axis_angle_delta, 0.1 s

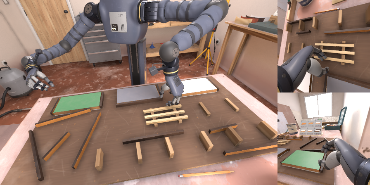R 605 -181 119, -8 75 -65, 85 40 35, 31, tips 15 24 124, 23 70 125, 6 70 125, -10 41 66, -22 40 59. L 457 411 78, -15 -40 -90, -30 -85 43, 31, tips 15 -24 124, 23 -70 126, 6 -69 125, -10 -40 66, -21 -39 60. Base. Camera 900 497 482, -70 -35 -63, -40 91 -6

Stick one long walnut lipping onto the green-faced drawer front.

right position: 1.5 5.6 0.3; rotation: -0.73 0.18 0.66 6.8; gripper: 3.1; thumb: 0.0 0.0 0.0; index: 0.0 0.0 0.0; middle: 0.0 0.0 0.0; ring: 0.0 0.0 0.0; little: 0.1 0.0 0.0
left position: 0.0 0.0 0.0; rotation: -0.87 0.49 -0.11 0.1; gripper: 3.1; thumb: 0.0 0.0 0.1; index: 0.0 0.0 0.0; middle: 0.0 0.0 0.0; little: 0.0 0.0 0.0
base: 0.0 0.0 0.0
